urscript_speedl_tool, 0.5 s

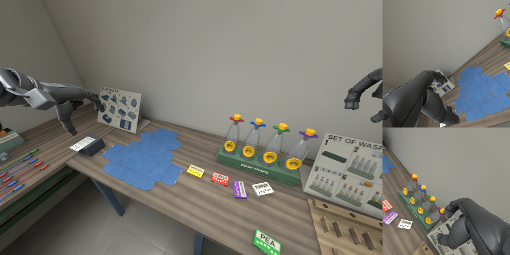R 435 165 298, 0 100 0, 9 0 100, 48, tips 15 15 124, 24 78 125, 6 79 126, -10 40 66, -21 39 59. L -310 216 338, -12 96 26, -29 21 -93, 86, tips 15 4 124, 23 -97 126, 6 -97 125, -10 -40 66, -21 -39 59. Base. Head 0 36. Camera 648, 0 59 81, 100 0 0

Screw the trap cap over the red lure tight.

speedl(in_tool([0.000, -0.001, 0.000, 0.00, 0.00, 0.00]), a=5) # right
rq_move(128) # right
set_thumb([0.000, 0.000, 0.000]) # right
set_index([0.000, 0.000, 0.000]) # right
set_middle([0.000, 0.000, 0.000]) # right
set_ring([0.000, 0.000, 0.000]) # right
set_little([0.000, 0.000, 0.000]) # right
speedl(in_tool([-0.195, 0.098, -0.065, -0.38, 0.23, -0.55]), a=5) # left
rq_move(27) # left
set_thumb([0.000, 0.000, 0.000]) # left
set_index([0.000, 0.000, 0.000]) # left
set_middle([0.000, 0.000, 0.000]) # left
set_ring([0.000, 0.000, 0.000]) # left
set_little([0.000, 0.000, 0.000]) # left
set_base([0.000, 0.000, 0.000])
set_head([0.00, 0.00])
